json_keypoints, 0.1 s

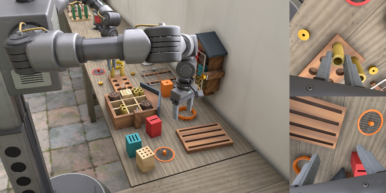R 581 -197 948, 0 0 -100, -87 -49 0, 74. L 368 406 882, 0 1 -100, 81 59 1, 23. Base. Camera 231 -1013 1585, 19 82 -54, 97 -23 0
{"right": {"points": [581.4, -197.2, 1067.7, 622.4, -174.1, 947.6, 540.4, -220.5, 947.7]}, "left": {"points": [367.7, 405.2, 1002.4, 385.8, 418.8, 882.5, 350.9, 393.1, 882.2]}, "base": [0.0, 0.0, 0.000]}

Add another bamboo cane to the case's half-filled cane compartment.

{"right": {"points": [581.3, -197.1, 1067.7, 622.3, -174.0, 947.7, 540.3, -220.4, 947.7]}, "left": {"points": [367.8, 405.4, 1012.2, 376.6, 412.1, 892.3, 360.3, 400.1, 892.1]}}
